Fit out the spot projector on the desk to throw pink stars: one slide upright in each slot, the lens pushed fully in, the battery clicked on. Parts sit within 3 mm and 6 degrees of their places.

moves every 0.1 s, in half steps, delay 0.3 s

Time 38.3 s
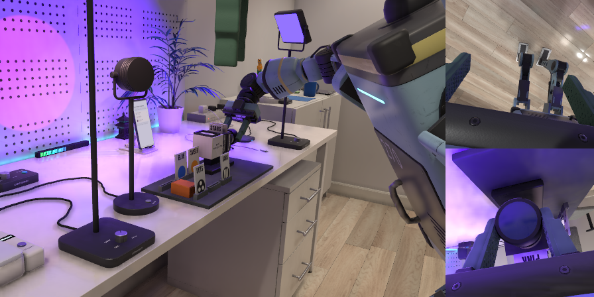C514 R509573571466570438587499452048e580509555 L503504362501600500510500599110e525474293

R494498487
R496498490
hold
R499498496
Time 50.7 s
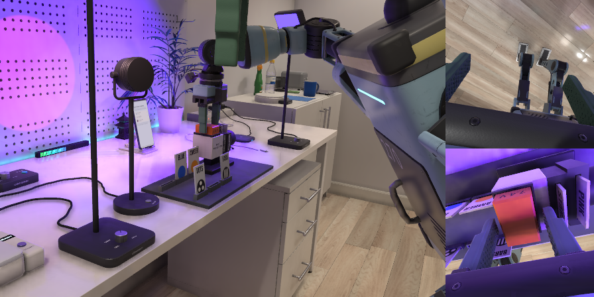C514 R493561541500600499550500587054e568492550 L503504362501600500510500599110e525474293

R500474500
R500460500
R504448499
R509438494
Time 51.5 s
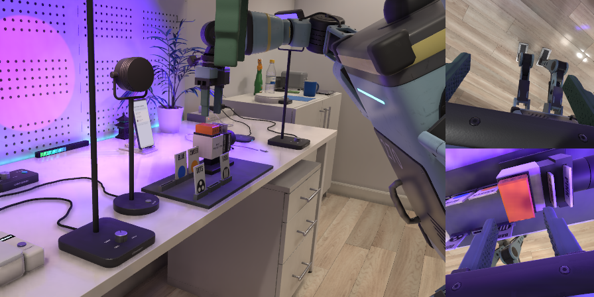C514 R495547541500600499550501587054e570489550 L503504362501600500510500599110e525474293

R549476476
R535486482
R520492488
hold
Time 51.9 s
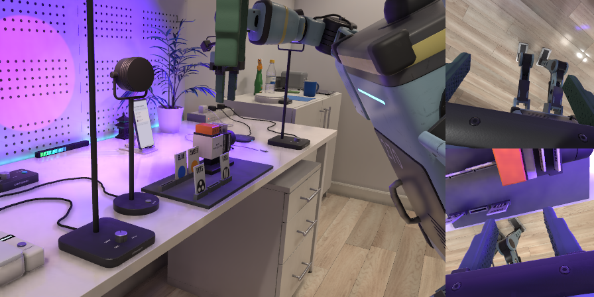C514 R505538535500600500549500587054e578491552 L503504362501600500510500599110e525474293

R502500500
hold
hold
hold
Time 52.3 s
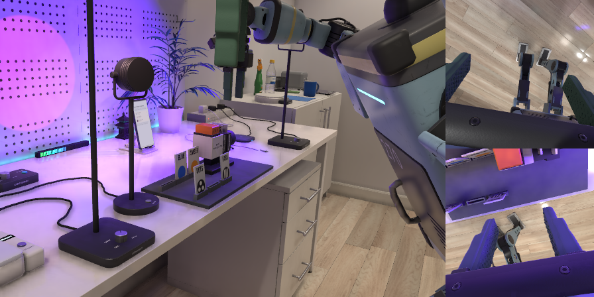C514 R508536533500600500549500587054e581493553 L503504362501600500510500599110e525474293

hold
hold
hold
hold
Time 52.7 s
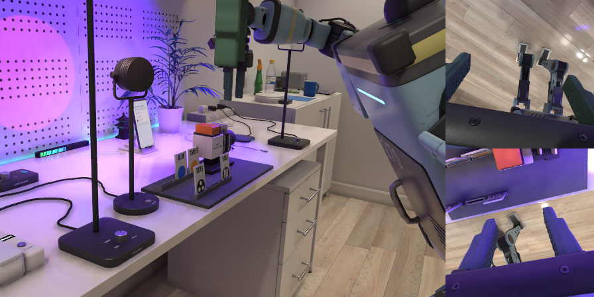C514 R509536533500600500549500587054e581493553 L503504362501600500510500599110e525474293

hold
hold
hold
hold
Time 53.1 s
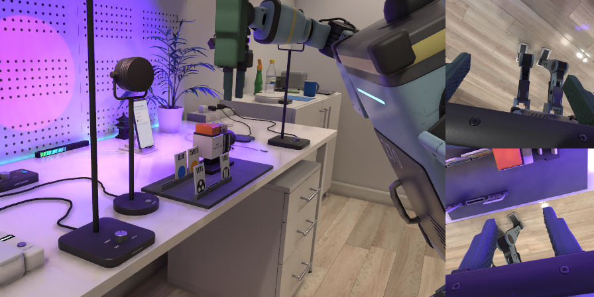C514 R509536533500600500549500587054e581493553 L503504362501600500510500599110e525474293

done
